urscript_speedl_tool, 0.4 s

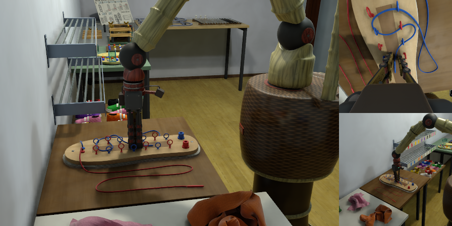R -105 514 1050, 0 100 0, -3 0 100, 16. Camera 556, 0 37 93, 100 -1 0

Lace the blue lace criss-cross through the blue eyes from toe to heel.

speedl(in_tool([0.001, 0.000, 0.000, 0.00, 0.01, 0.00]), a=5)
rq_move(240)
